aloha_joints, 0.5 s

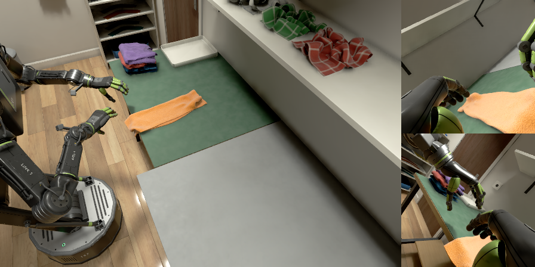R joints 27 49 -70 127 -6 -33 52, 370 -24 898, 34 36 -87, 60 62 50, 80, tips 15 -1 124, 21 94 125, 4 94 125, -13 95 121, -28 94 107. L joints 2 36 -28 118 16 -25 18, 470 109 916, 53 -32 -79, -68 40 -62, 80, tips 15 1 124, 21 -94 125, 4 -94 125, -13 -95 122, -28 -94 107. Torso joints 476. Base. Camera 399 -972 1803, 28 59 -76, 90 -43 0
[0.038, 0.631, -0.487, 2.061, 0.286, -0.442, 0.307, 0.83, 0.015, 0.001, 0.124, 0.021, -0.094, 0.125, 0.004, -0.094, 0.125, -0.013, -0.095, 0.122, -0.028, -0.094, 0.107, 0.472, 0.847, -1.229, 2.223, -0.097, -0.578, 0.915, 0.84, 0.015, -0.001, 0.124, 0.021, 0.094, 0.125, 0.004, 0.094, 0.125, -0.013, 0.095, 0.121, -0.028, 0.094, 0.107, 0.476, 0.000, 0.000, 0.000]

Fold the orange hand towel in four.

[-0.186, 0.453, -0.452, 1.963, 0.089, -0.086, 0.227, 0.84, 0.015, 0.001, 0.124, 0.021, -0.095, 0.125, 0.004, -0.094, 0.125, -0.013, -0.095, 0.122, -0.028, -0.096, 0.107, -0.028, 0.654, -0.797, 2.041, -0.705, -0.258, 1.150, 0.84, 0.015, -0.001, 0.124, 0.021, 0.094, 0.125, 0.004, 0.095, 0.125, -0.013, 0.095, 0.121, -0.028, 0.096, 0.107, 0.476, 0.000, 0.000, 0.000]
